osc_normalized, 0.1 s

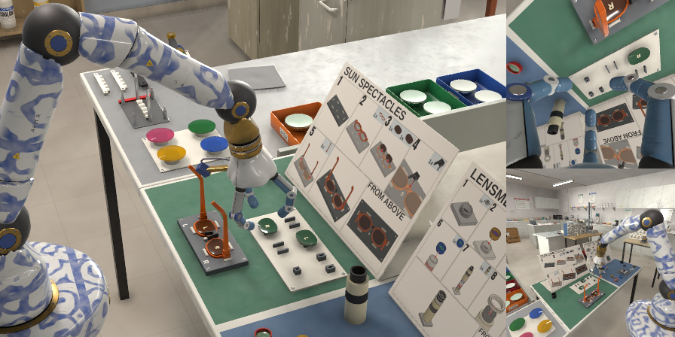R 533 1 139, 18 -4 -98, 84 53 13, 59, tips 0 -37 139, 33 19 139, -33 19 140. Base. Camera 96 -1145 1033, 29 79 -54, 94 -35 -1

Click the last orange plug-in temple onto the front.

[0.016, -0.077, 0.059, -0.007, -0.091, 0.001, 0.16, 0.000, 0.000, 0.000, 0.000, 0.000, 0.000, 0.000, 0.000, 0.000, 0.000, 0.000, 0.000]
